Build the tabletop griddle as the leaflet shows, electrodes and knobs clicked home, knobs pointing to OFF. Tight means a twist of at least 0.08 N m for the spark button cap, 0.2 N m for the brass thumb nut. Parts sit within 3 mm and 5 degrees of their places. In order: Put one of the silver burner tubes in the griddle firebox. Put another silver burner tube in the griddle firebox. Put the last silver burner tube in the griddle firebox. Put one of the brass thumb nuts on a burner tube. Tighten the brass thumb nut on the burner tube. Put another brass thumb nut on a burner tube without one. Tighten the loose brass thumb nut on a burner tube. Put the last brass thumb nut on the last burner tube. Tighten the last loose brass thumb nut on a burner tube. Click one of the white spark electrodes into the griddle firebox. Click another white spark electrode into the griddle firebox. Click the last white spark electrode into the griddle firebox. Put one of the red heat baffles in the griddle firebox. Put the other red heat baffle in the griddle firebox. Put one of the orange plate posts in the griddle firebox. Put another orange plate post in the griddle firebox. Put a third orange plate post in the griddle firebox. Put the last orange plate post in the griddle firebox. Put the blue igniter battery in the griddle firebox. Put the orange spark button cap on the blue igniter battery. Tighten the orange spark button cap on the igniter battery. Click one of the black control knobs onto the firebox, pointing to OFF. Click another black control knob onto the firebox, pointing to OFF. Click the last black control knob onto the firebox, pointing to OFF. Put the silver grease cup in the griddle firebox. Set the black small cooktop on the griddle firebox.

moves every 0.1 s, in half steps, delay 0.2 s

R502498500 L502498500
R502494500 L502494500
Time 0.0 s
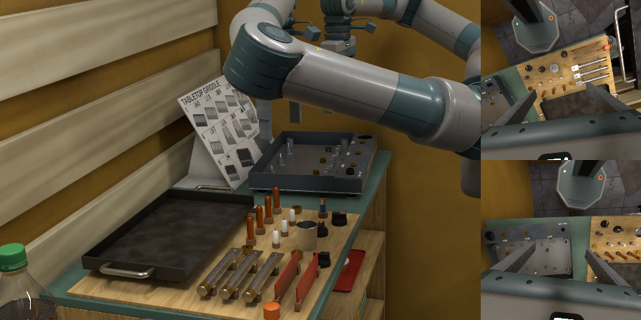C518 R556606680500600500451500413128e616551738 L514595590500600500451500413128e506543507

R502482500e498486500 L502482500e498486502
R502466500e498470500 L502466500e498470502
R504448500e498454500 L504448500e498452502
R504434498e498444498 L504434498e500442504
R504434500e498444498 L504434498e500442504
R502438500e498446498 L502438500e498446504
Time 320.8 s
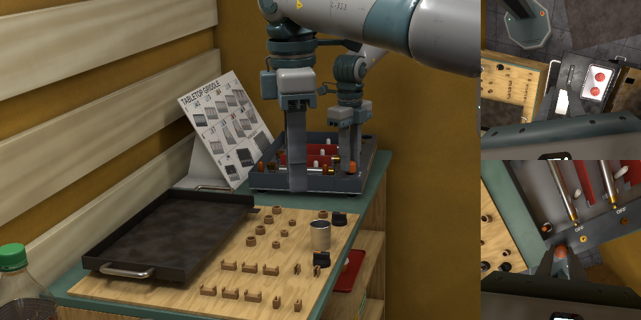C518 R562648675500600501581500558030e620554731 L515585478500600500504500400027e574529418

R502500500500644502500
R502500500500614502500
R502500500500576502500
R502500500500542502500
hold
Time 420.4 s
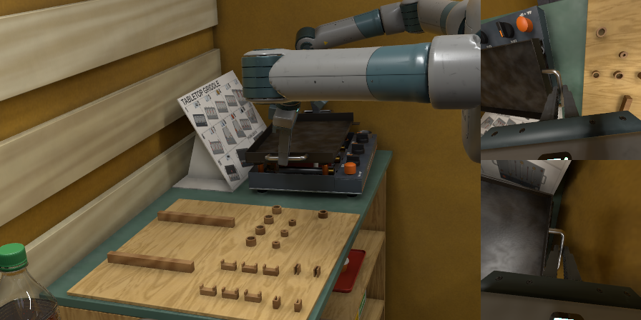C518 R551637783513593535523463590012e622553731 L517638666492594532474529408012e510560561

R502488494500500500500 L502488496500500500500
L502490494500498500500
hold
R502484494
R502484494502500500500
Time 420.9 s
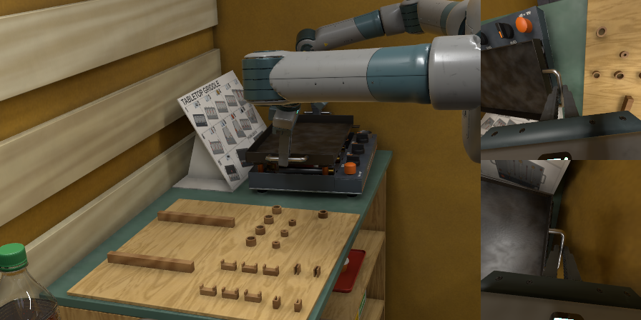C518 R551638783512593535524463590012e622554731 L517638667492594533473530408012e510561561

hold
hold
R502486494502500498500
R502490494 L501492492
R502494494 L501494492
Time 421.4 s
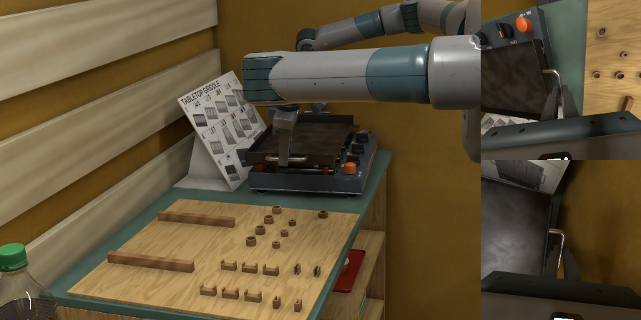C518 R551638783513593535524463590012e622554731 L518638667492594533473530408012e510561560

hold
hold
hold
L500494494
R502494494
hold
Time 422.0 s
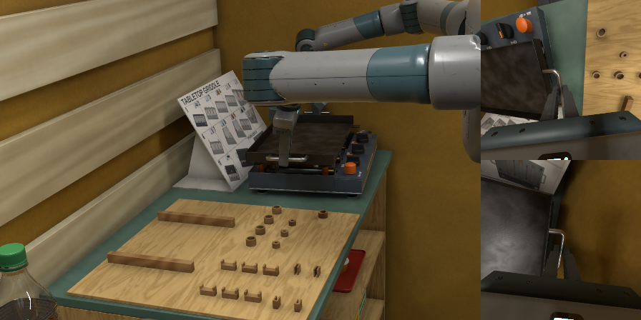C518 R551638783513593535524463590012e621554731 L518638667492594533473530408012e510561561

R502502494502500500510
R502502494502500500504
R501494490
R499480484
R494464480
R494452476
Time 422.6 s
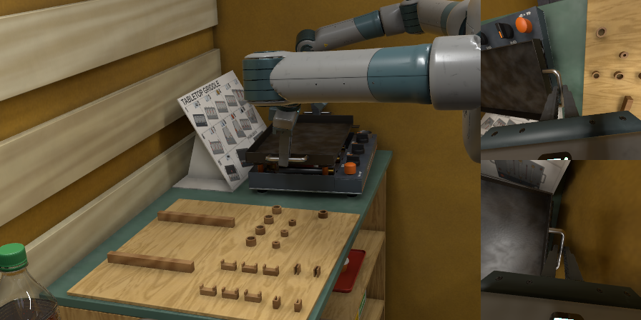C518 R551637782513592536524462589016e621554731 L518638666492594533473530408012e510561561

R494450472
R493456468
R491468459500500498505
R488482447
R488496445
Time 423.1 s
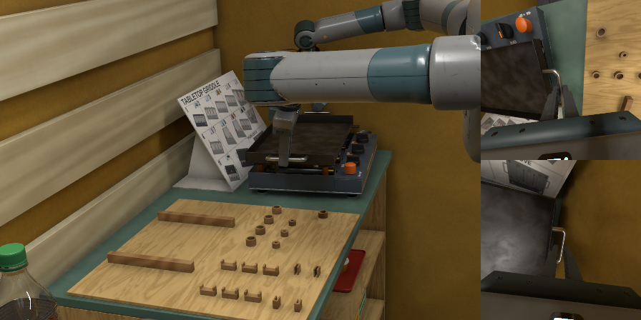C518 R549630777513592536524462589021e622552731 L518638666492594533473530408012e510561561

R490508455
R496520472
R501532490
R504536504
R507538509
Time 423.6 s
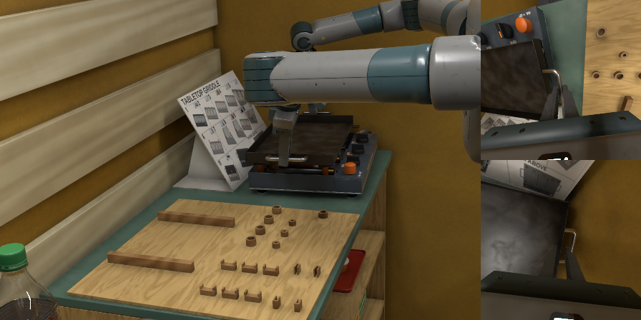C518 R547632770514592536523462589021e621553731 L517638666492594533473530408012e510561561

R507532509
R507526507
R504516506
hold
hold
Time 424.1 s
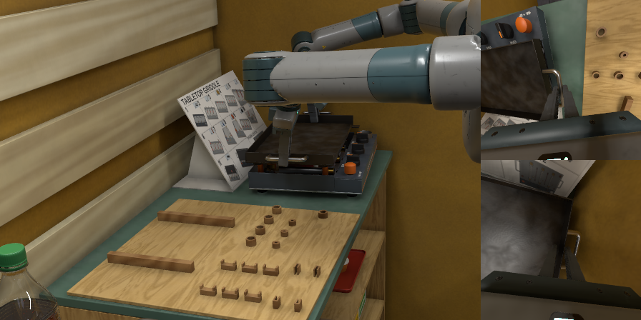C518 R548638772514592536523462589021e620554731 L517638666492594533473530408012e510561561

R502498498
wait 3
R502494498500500500495
R502492498500500500479
R502490498
hold
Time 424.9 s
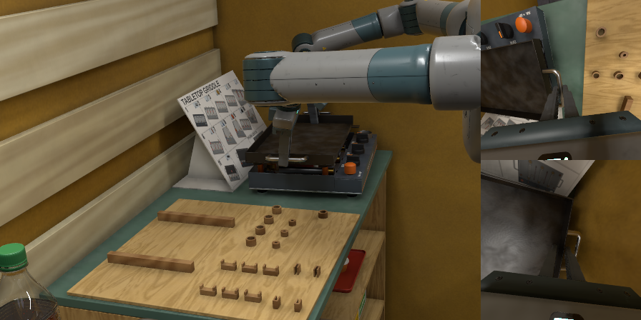C518 R548639773514592536524462589010e620555731 L517638666492594532473529408012e510561561

hold
hold
R502490494 L502492498
R502486494 L502488498
R502482496 L502486498
R502478496504498500500 L502482498
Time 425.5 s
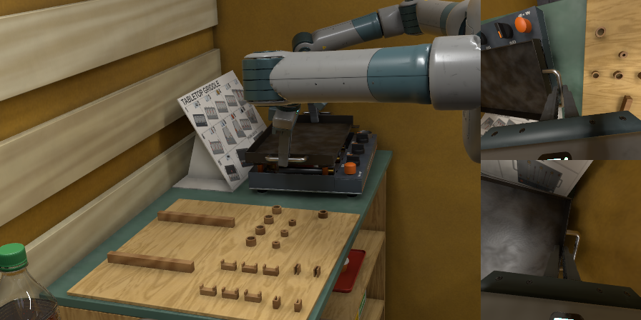C518 R548639773513593534524463590010e621555731 L517638666492594532473529408012e510561560

hold
hold
R502482494
hold
L504486496
